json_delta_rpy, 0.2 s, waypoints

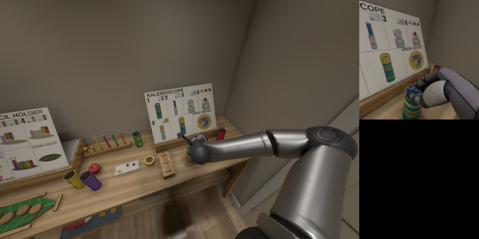R 485 -214 174, 59 22 -77, 41 -91 5, 0, tips 12 32 104, 20 43 105, 5 44 105, -9 36 47. Base. Head -19 39. Camera 131 -30 639, 73 -25 -64, -32 -95 0

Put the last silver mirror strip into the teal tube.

{"arm": {"position": {"x": 0.0, "y": 0.0, "z": 0.2}, "grip": 0.04, "thumb": {"thumb_x": 0.0, "thumb_y": -2.4, "thumb_z": 0.0}, "index": {"index_x": 0.0, "index_y": 2.6, "index_z": 0.1}, "middle": {"middle_x": 0.0, "middle_y": 2.6, "middle_z": 0.1}, "ring": {"ring_x": 0.0, "ring_y": 0.0, "ring_z": -0.1}}, "base": {"forward": 0.1, "left": 0.0, "turn_left": 0.0}}
